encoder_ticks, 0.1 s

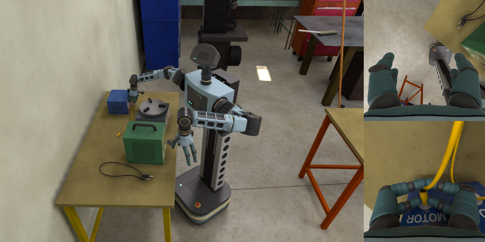R joints 130 120 -136 75 -107 69 100, 231 -689 36, 8 -8 -99, 70 71 0, 0, tips 19 -3 110, 19 8 111, -19 12 108, -19 -12 108. L joints 144 60 -125 100 -63 99 -55, 431 316 383, 0 0 -100, 0 -100 0, 112, tips 19 66 131, 19 -66 131, -19 -66 131, -19 66 131. Torso joints 756. Base. Camera 935 999 1268, -45 -63 -63, -81 58 1
3526,3409,498,2899,832,2837,3186,0,19,-3,110,19,8,111,-19,12,108,-19,-12,108,3686,2726,626,3190,1329,3175,1420,112,19,66,131,19,-66,131,-19,-66,131,-19,66,131,756,0,0,2048

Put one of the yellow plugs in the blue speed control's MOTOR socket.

3554,3378,463,2861,853,2844,3200,0,19,1,107,19,1,106,-19,10,107,-19,-10,107,3680,2715,627,3182,1332,3172,1420,112,19,66,131,19,-66,131,-19,-66,131,-19,66,131,756,0,0,2048
